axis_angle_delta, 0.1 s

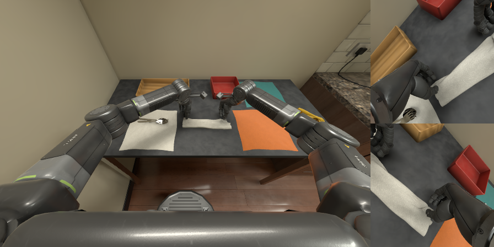R 544 -224 37, -29 0 -96, 94 17 -29, 17, tips 15 31 124, 21 63 126, 4 63 125, -13 63 122, -27 65 109. L 547 -13 37, -30 0 -95, -94 17 29, 17, tips 15 -31 124, 21 -62 125, 4 -63 125, -13 -63 122, -28 -65 109. Base. Head 0 53. Camera 70 -2 592, 60 0 -80, 0 -100 0

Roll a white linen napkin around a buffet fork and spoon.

right position: -0.3 -0.2 1.1; rotation: 0.05 -1.00 -0.01 1.3; gripper: 1.8; thumb: 0.0 -0.1 0.1; index: 0.0 0.0 0.0; middle: 0.0 0.1 0.0; ring: 0.0 0.0 0.0; little: 0.0 0.0 0.0
left position: -0.4 -0.1 1.1; rotation: -0.14 -0.99 -0.02 1.5; gripper: 1.7; thumb: 0.0 0.0 0.0; index: 0.0 -0.1 0.1; middle: 0.0 -0.1 0.0; ring: 0.0 0.0 0.0; little: 0.0 0.0 0.0
base: 0.0 0.0 0.0
